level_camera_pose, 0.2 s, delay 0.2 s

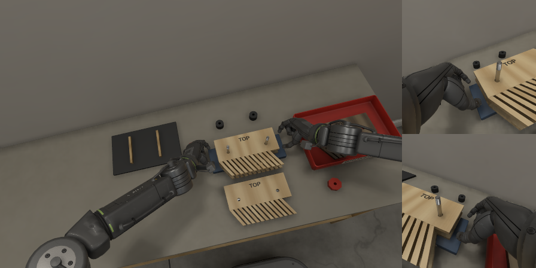R 172 760 336, -46 88 -8, -17 0 99, 26, tips 15 12 105, 13 66 105, 5 36 62, -8 34 56, -18 32 50. L -60 760 289, 46 88 10, 21 0 -98, 27, tips 15 -12 104, 13 -66 105, 6 -36 62, -8 -34 55, -18 -32 50. Base. Camera 814, -10 90 43, 99 11 0
R543690334454588492483500599026t500500500i500500500m500500500r500500500l500500500 L485690322546588510521500402027t500500500i500500500m500500500r500500500l500500500 B500500500

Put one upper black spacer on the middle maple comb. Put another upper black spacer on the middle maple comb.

R542686335458590491478499597027t498499500m500500499 L485686324543590508516501401027t499500500m500500499l500500499
